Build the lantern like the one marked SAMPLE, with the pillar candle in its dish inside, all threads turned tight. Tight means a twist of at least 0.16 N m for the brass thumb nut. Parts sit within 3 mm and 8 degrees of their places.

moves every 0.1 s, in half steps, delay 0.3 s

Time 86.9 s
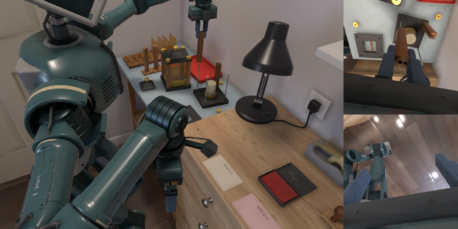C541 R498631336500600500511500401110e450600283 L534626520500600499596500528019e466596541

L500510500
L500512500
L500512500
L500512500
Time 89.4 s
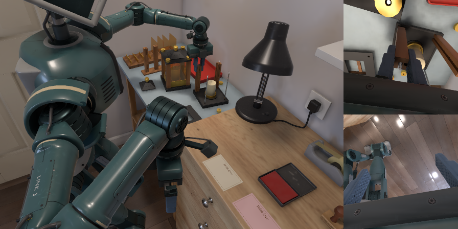C541 R498631336500600500511500401110e450600283 L534668519500600499596500527019e463609542

hold
hold
L499498502500500500512
hold
hold
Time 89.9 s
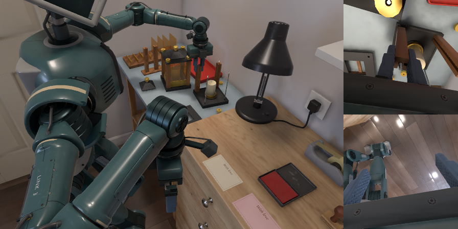C541 R498631336500600500511500401110e450600283 L534668519500600499596500527019e463609542

hold
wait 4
L501488503
L499472504
L499450504
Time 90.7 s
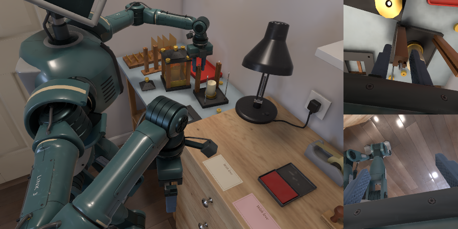C541 R498631336500600500511500401110e450600283 L534668519500600499596500527031e462609543

L495434504500502500504
L481436514500510500500
L463448528500522500500
L443456544500534500500
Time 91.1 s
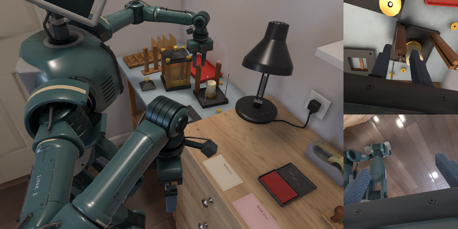C541 R498631336500600500511500401110e450600283 L534658520501600499596500527032e462606543

L428458556501544498500
L419464562503548499500
L416470562502550501500
L417480565502552501500
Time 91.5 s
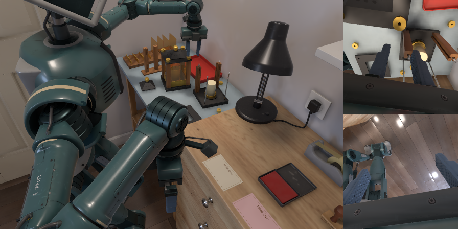C541 R498631336500600500511500401110e450600283 L523648528501600499600499505035e451603548

L416490567500552500500
L414502566500552500500
L415512564502552501500
L417522565502550501500
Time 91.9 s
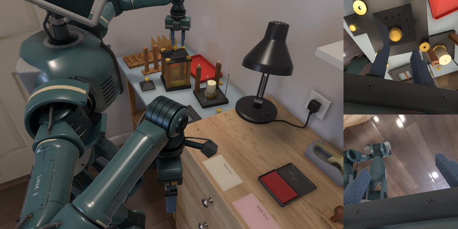C541 R498631336500600500511500401110e450600283 L505644541500600499595500469035e432601551

L417528565503550499500
L418532563501550498500e421498486
L419532562501550498500e427500483
L426532559502546501500
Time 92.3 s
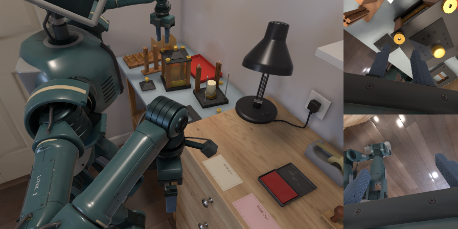C541 R498631336500600500511500401110e450600283 L488648555500600500578500437035e413599550

L432528553502542501500
L449522538502532501500
L467514524500520500500
L485506512
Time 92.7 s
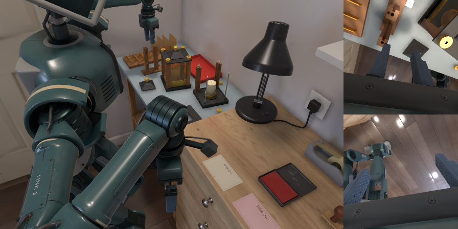C541 R498631336500600500511500401110e450600283 L471655567500600500553500415035e399599546

L497502505500502500500
L500500500
hold
hold
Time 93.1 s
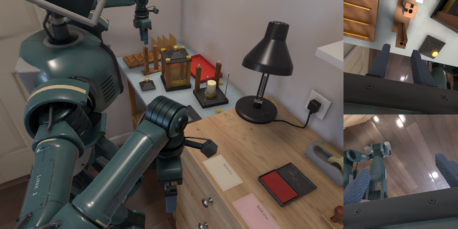C541 R498631336500600500511500401110e450600283 L467657570500600500545500410035e396599545

L501510498
L503522499501502498500
L503534499
L501538498
L500540500
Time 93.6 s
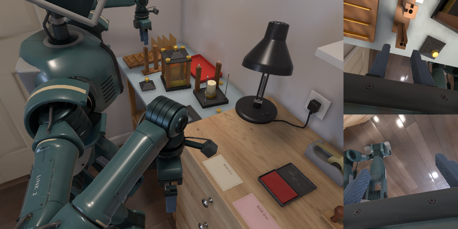C541 R498631336500600500511500401110e450600283 L467659570500600500544500410035e397598545

L502538501
L502534501
L500526500
L498514499
